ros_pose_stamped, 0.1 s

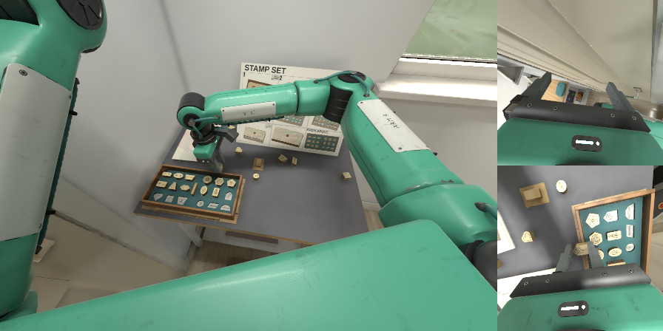R 507 2 76, -8 -17 -98, -92 39 0, 30. L 238 296 767, -39 76 -52, 68 -15 -72, 110. Base. Head -12 52. Camera 129 -16 546, 60 -13 -79, -21 -98 0
right_pose: {position: {x: 0.5069, y: 0.0015, z: 0.0765}, orientation: {x: 0.550, y: -0.830, z: 0.050, w: 0.080}}
right_gripper: {position: 0.0299}
left_pose: {position: {x: 0.2379, y: 0.2960, z: 0.7674}, orientation: {x: -0.759, y: -0.432, z: -0.023, w: 0.487}}
left_gripper: {position: 0.1100}
base: {forward: 0.0000, left: 0.0000, turn_left: 0.000}
head: {pan: -0.215, tilt: 0.908}

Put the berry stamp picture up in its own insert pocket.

right_pose: {position: {x: 0.4488, y: -0.0062, z: 0.0768}, orientation: {x: 0.557, y: -0.825, z: 0.047, w: 0.083}}
right_gripper: {position: 0.0240}
left_pose: {position: {x: 0.2374, y: 0.2957, z: 0.7671}, orientation: {x: -0.759, y: -0.432, z: -0.023, w: 0.487}}
base: {forward: 0.0000, left: 0.0000, turn_left: 0.001}
